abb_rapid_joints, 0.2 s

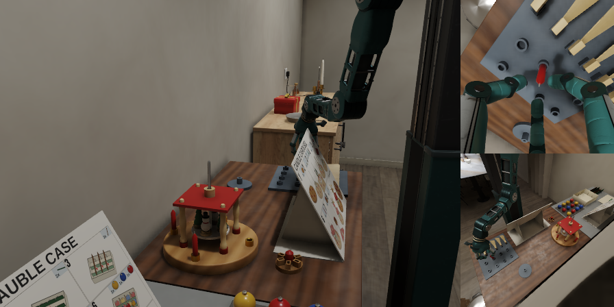R joints 71 14 75 -7 -43 -163, 234 -447 111, 11 -9 -99, -11 99 -10, 34, tips 0 -25 152, 22 13 152, -22 13 152. Torso joints 822. Base. Camera 341 1203 612, 11 -95 -29, -99 -11 -1
MoveAbsJ [71.2,14.0,74.7,-7.0,-43.2,-162.5], vmax, fine, tool0;
g_MoveTo 34.0;
Set_thumb [0.0,-25.2,152.4];
Set_index [21.9,12.6,152.4];
Set_middle [-22.0,12.7,152.2];
Set_torso [821.7];
Set_base [0.0,0.0,0.0];

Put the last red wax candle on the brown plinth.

MoveAbsJ [71.1,14.4,70.6,-7.7,-39.7,-161.6], vmax, fine, tool0;
g_MoveTo 12.8;
Set_thumb [0.0,-13.3,152.5];
Set_index [11.6,6.5,152.5];
Set_middle [-12.3,7.1,152.2];
